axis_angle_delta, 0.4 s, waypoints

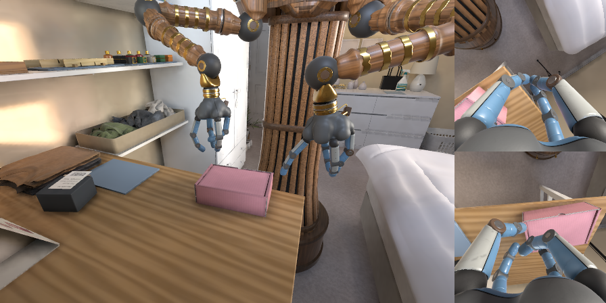R 529 -227 916, 9 8 -99, 74 66 12, 30, tips 0 -25 179, -18 0 144, 0 25 179, -49 0 179. L 558 176 914, -6 26 -97, -22 94 26, 131, tips 0 10 179, 13 -1 181, 0 -140 160, -13 0 181. Base. Camera 1193 98 1235, -84 -35 -42, -38 92 -1

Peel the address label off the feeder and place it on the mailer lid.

right position: 3.5 -15.7 -0.5; rotation: 0.32 -0.78 -0.54 23.1; index: -0.2 0.0 -0.3; middle: 0.0 0.0 0.0; ring: 0.0 0.0 0.0
left position: 0.1 0.0 0.1; gripper: 13.0; thumb: 0.0 0.0 0.0; index: -0.3 0.0 -0.1; middle: 0.0 0.0 0.1; ring: 0.3 0.0 -0.2
base: 0.0 0.0 0.0
